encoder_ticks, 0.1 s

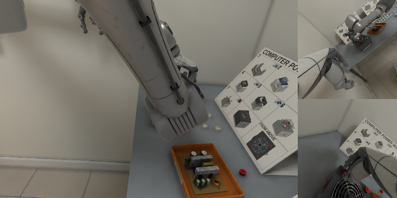R joints 28 15 -46 94 -9 -102 89, 620 -139 110, 3 -3 -100, 74 -67 4, 9, tips 16 37 134, 25 64 135, 6 60 136, -11 46 60. L joints 25 74 -34 136 71 -56 5, 497 256 272, 0 0 -100, -56 83 0, 31, tips 13 -18 134, 16 -84 136, 7 -47 80, -11 -43 71. Torso joints 849. Base. Camera -1 -447 438, 69 52 -50, 63 -77 7
2370,2222,1521,3117,1947,883,3061,9,16,37,134,25,64,135,6,60,136,-11,46,60,2333,2886,1661,3590,2854,1410,2105,31,13,-18,134,16,-84,136,7,-47,80,-11,-43,71,849,0,0,2048

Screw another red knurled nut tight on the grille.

2363,2269,1504,3166,1980,949,2988,8,16,37,134,25,65,135,6,60,135,-11,46,60,2333,2886,1661,3590,2853,1410,2106,31,13,-18,134,16,-84,136,7,-47,80,-11,-44,72,849,0,0,2048
